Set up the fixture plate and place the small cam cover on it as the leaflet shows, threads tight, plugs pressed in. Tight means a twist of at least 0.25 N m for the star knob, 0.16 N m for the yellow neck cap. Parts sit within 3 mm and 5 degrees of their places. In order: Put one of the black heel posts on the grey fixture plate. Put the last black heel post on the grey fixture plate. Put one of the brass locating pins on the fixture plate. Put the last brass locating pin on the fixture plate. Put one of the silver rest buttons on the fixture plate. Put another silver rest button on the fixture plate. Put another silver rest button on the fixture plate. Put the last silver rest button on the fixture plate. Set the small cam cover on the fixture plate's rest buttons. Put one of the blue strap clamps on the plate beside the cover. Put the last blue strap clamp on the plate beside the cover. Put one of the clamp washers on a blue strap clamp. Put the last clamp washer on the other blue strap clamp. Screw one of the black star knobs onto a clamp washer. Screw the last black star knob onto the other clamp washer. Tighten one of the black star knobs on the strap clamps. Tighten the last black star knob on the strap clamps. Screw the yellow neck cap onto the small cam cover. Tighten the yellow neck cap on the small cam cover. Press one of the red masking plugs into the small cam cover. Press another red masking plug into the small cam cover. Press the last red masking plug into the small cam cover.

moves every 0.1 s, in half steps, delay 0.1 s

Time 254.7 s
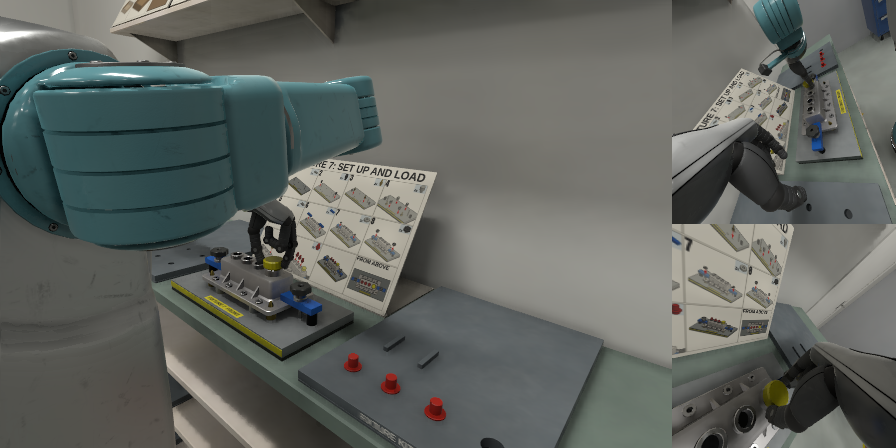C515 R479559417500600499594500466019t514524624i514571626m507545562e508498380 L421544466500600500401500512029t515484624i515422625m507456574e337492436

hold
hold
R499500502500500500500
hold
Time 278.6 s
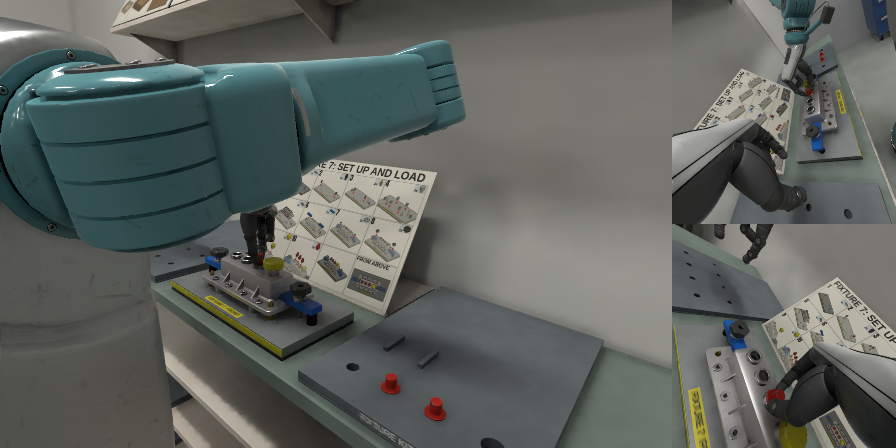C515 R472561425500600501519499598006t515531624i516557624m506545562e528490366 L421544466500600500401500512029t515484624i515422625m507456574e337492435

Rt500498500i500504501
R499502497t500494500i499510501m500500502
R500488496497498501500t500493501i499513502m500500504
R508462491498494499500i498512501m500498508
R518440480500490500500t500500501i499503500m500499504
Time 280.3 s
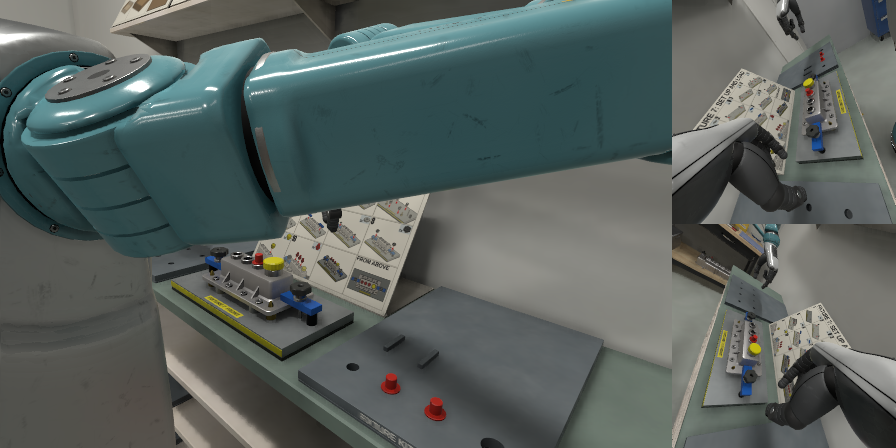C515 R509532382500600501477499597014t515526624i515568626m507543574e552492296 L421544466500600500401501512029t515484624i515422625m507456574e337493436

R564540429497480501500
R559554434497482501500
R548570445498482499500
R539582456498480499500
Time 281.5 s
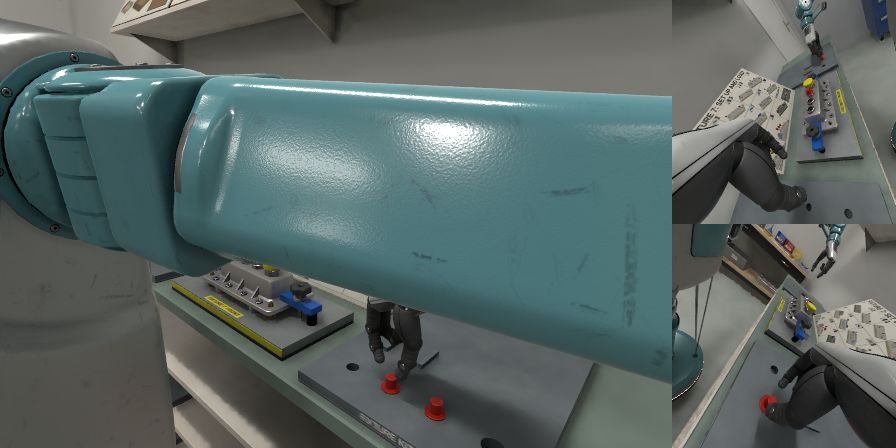C515 R527573361500600499445501584014t515526624i515568626m507543574e545507274 L421544466500600500401500512029t515484624i515422625m507456574e337493436

hold
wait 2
R504508500
R506518501
R504524500
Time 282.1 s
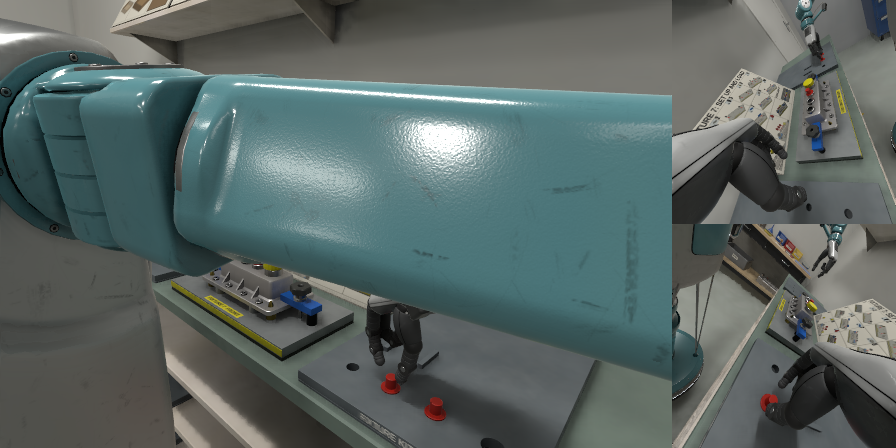C515 R527574361500600499445501584014t515526624i515568626m507543574e545507274 L421544466500600500401500512029t515484624i515422625m507456574e337493436

R502522501
R500512500
hold
hold
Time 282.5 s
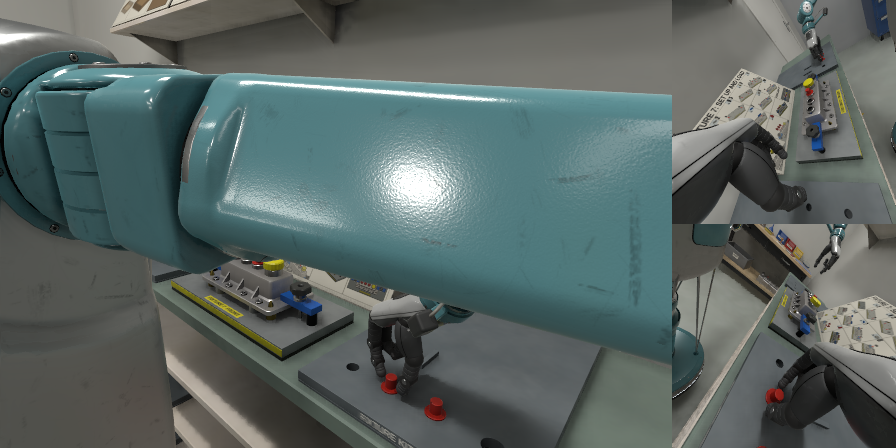C515 R527578362500600499445501584014t515526624i515568626m507543574e546507276 L421544466500600500401500512029t515484624i515422625m507456574e337493436

hold
Rt500505500i500493500
hold
Rt500505500i500493500
Rt500504500i501493500
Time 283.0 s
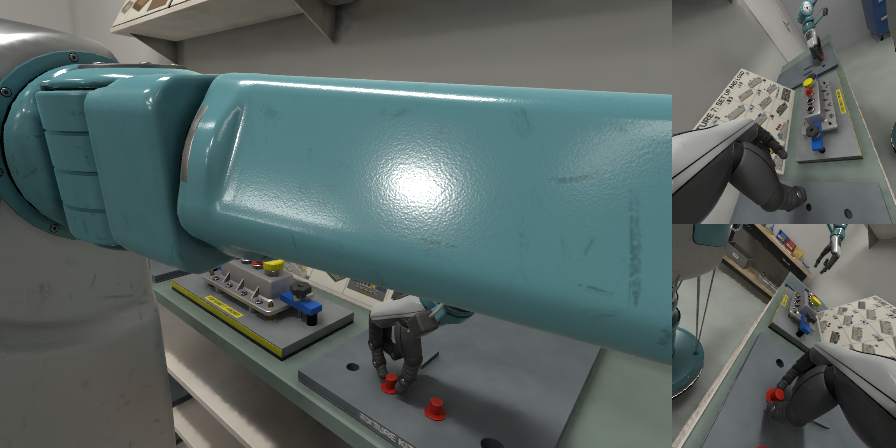C515 R527578362500600499445501584007t515530624i515562626m507544574e546508276 L421544466500600500401500512029t515484624i515422625m507456574e337493436

Rt500504500i501493500
Rt500504500i500498499
Rt500504499i501493498
Rt501509497i502488496m500500497
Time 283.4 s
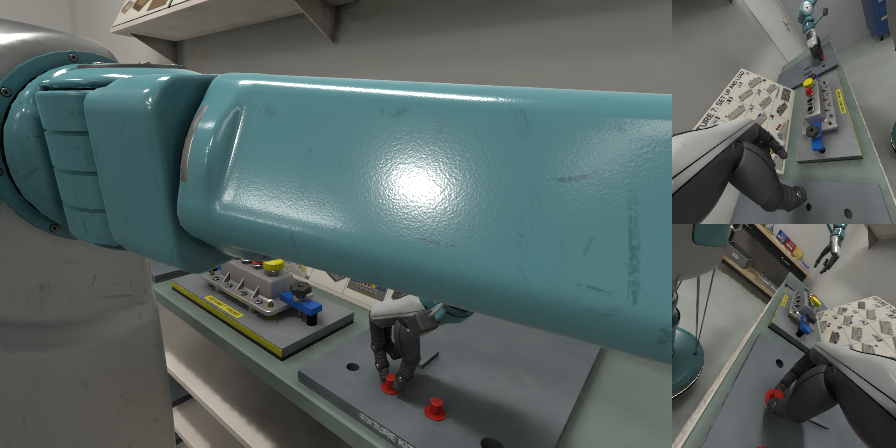C515 R527578362500600499445501584004t515532625i516559627m507544574e546507276 L421544466500600500401500512029t515484624i515422625m507456574e337493436

Rt501513495i503484494
Rm500500497
Rm500500497
R500494500m500500497
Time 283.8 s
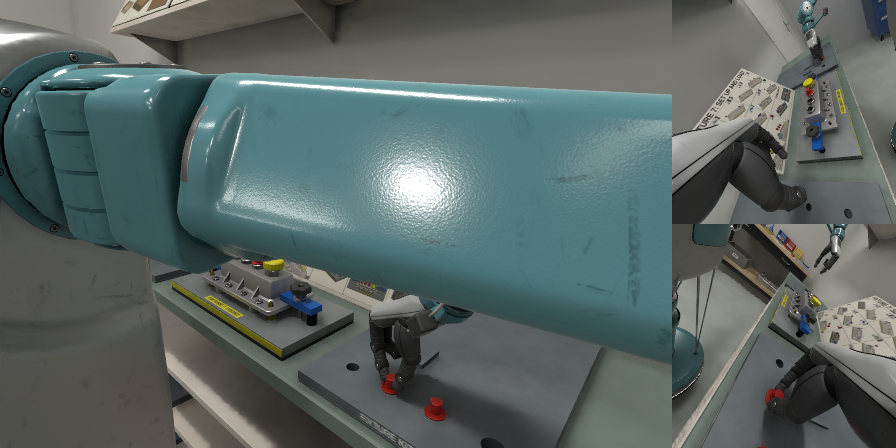C515 R527578362500600499445501584002t515533624i516557626m507544571e546508276 L421544466500600500401500512029t515484624i515422625m507456574e337493436

R500482500m500500497
R501464510500504500500
R503446527500512500500t502513496i502486495m500500497
R494438550500516500500
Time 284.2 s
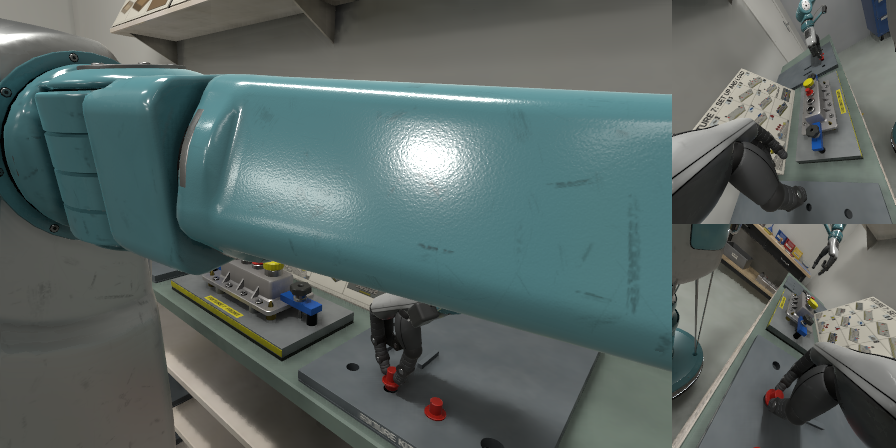C515 R528574363500600499446500584003t515533624i516557626m507544568e546507275 L421544466500600500401500512029t515484624i515422625m507456574e337493436

R478436570500520500500m500500497
R460442581500524500500
R449450584500524500500m500501498
R440460583502524501500e523466601
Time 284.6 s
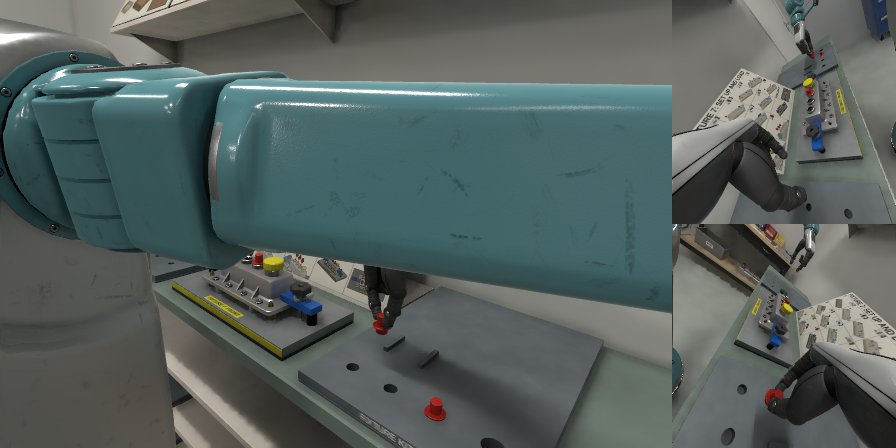C515 R522560379500600499461501592003t515533624i516557626m507544564e552503291 L421544466500600500401500512029t515484624i515422625m507456574e337493436

R436466583502524501500
R433470584502524501500
R430476585502524501500
R427480583500524500500
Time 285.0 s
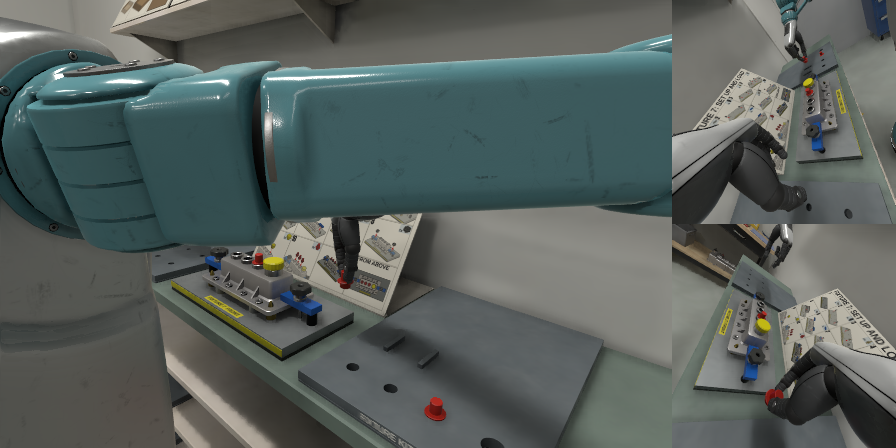C515 R510553395500600499476501597003t515533624i516557626m507545563e554497310 L421544466500600500401500512029t515484624i515422625m507456574e337493436

R425484579500524500500e471472626
R423488578502524501500e460476622
R421492577502524501500e448480618
R418496575502524501500e436488615
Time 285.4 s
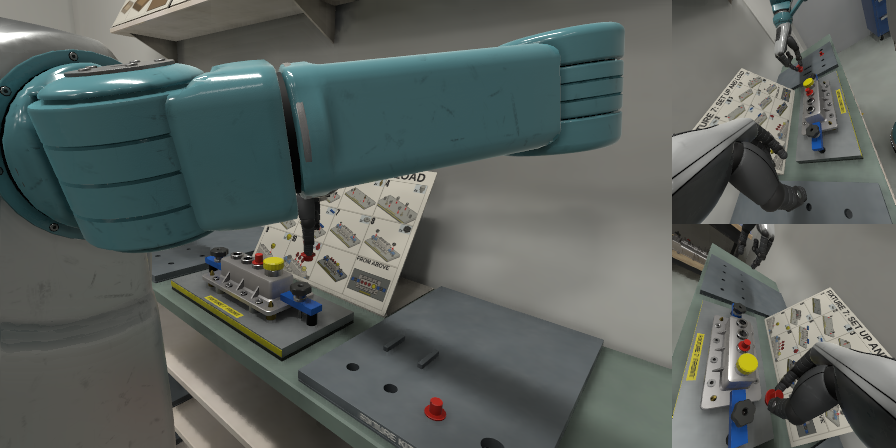C515 R494549412500600499493501600003t515533624i516557626m507545563e548491337 L421544466500600500401500512029t515484624i515422625m507456574e337493436

R415500571502524501500e425494609
R414510561500522500500e423500597
R416520549501522498500e421508586
R430526529503518499500e434512563
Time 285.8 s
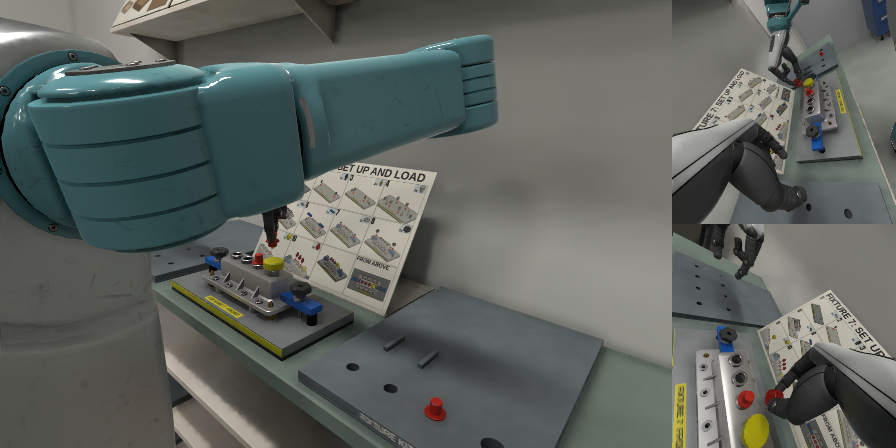C515 R476550427499600499511501599003t515533624i516557626m507545563e533489361 L421544466500600500401500512029t515484624i515422625m507456574e337493436

R454526508502512501500
R479520497502506501500
R492508498
R498502499
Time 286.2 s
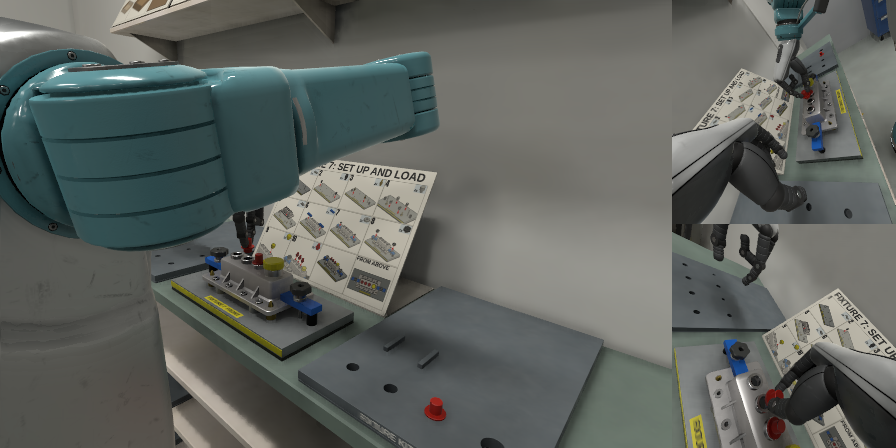C515 R465555431499600500521500598003t515533624i516557626m507545563e523492371 L421544466500600500401500512029t515484624i515422625m507456574e337492436

hold
hold
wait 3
R500502500
R502506501
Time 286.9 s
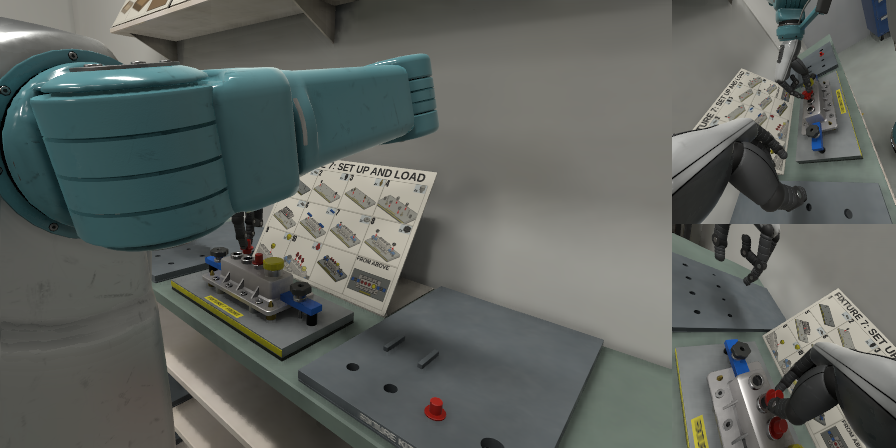C515 R465555431499600500521500598003t515533624i516557626m507545563e523492371 L421544466500600500401500512029t515484624i515422625m507456574e337493436

R502510501
R502512501
R500512500
R500512500
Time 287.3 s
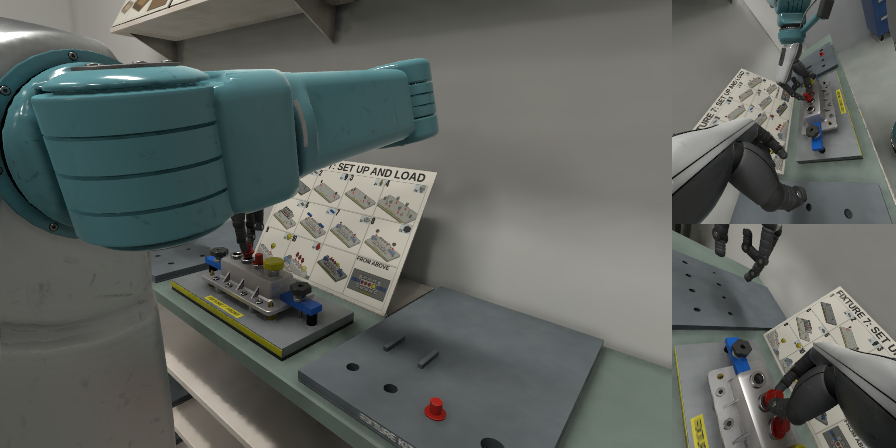C515 R465558431499600500521500598003t515533624i516557626m507545563e523494371 L421544466500600500401500512029t515484624i515422625m507456574e337493436

R500510500
R501512498
R501514498
R501516498
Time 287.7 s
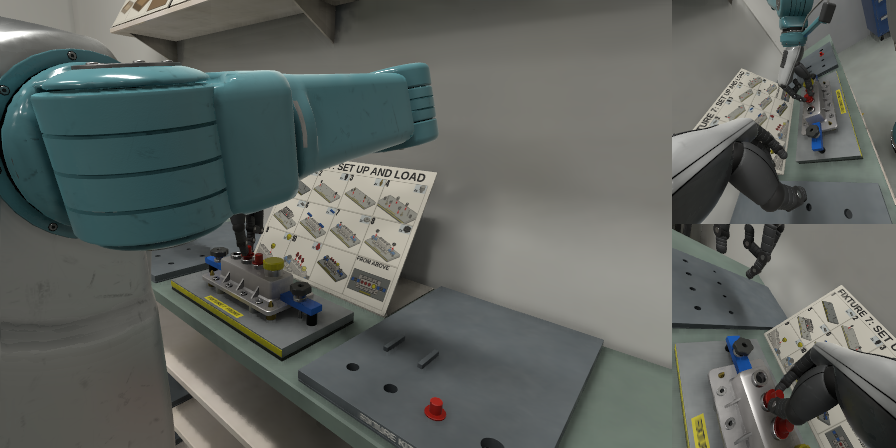C515 R465559431499600501520499598003t515533624i516557626m507545563e523495371 L421544466500600500401500512029t515484624i515422625m507456574e337492436

R501520498
R501522498
R501522498
hold
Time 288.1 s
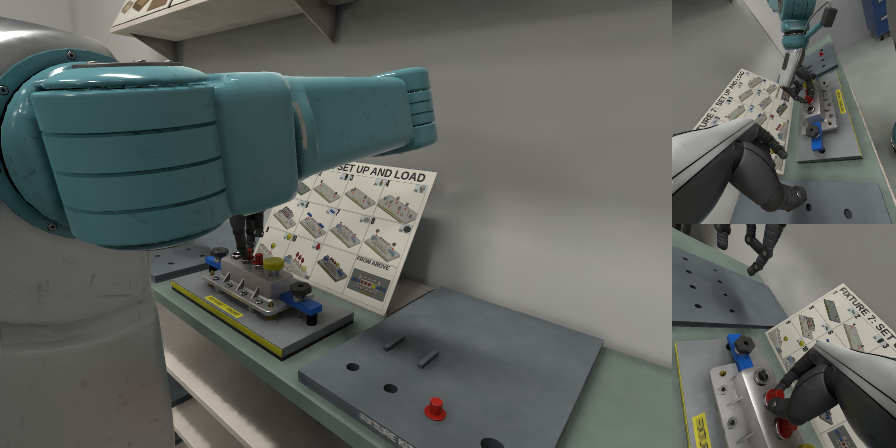C515 R465560431499600501521499598003t515533624i516557626m507545563e523496371 L421544466500600500401500512029t515484624i515422625m507456574e337493436

hold
R501500503500500500500t503513496i502487495m500500499
hold
hold
R500502500
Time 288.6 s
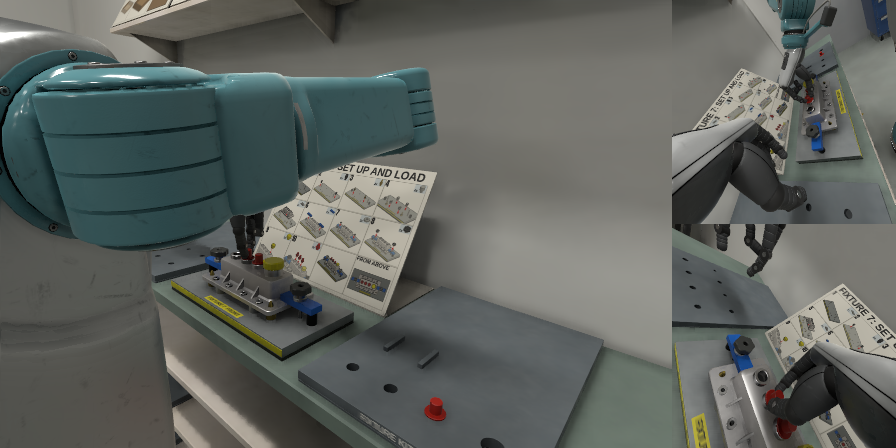C515 R465560431499600501520499598003t516532624i516556625m507545563e523496371 L421544466500600500401500512029t515484624i515422625m507456574e337493436

R500500500
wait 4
R500510500498498499500t502508498i501493498
R499516497t500501500i500499500
R499516497497498501500t500499500i500501500
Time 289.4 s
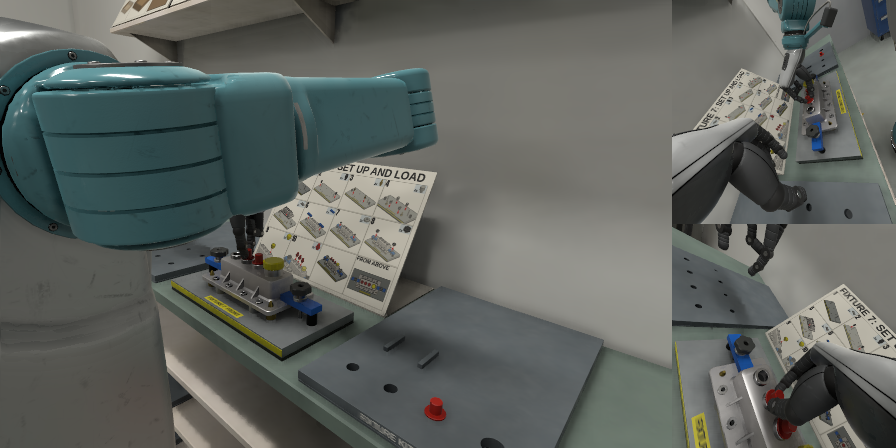C515 R465560431500600501520499598004t516532624i516557626m507545563e523496371 L421544466500600500401500512029t515484624i515422625m507456574e337492436

Rt500498500i500501500
Rt500498500i500503500
R499512497498500499500t500498500i499504500
R499500497t500493500i499511500m500500502
